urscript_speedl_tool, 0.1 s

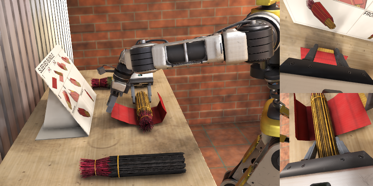R -15 513 1290, 4 78 -62, -100 0 -6, 57. L -142 488 1177, -41 91 -3, -6 0 100, 55. Base. Camera 544, -2 35 94, 100 5 0

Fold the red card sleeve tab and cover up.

speedl(in_tool([0.000, 0.000, 0.000, 0.00, 0.00, 0.00]), a=5) # right
rq_move(186) # right
speedl(in_tool([-0.018, -0.001, -0.143, 0.00, 0.71, -0.01]), a=5) # left
rq_move(184) # left
set_base([0.000, 0.000, 0.00])
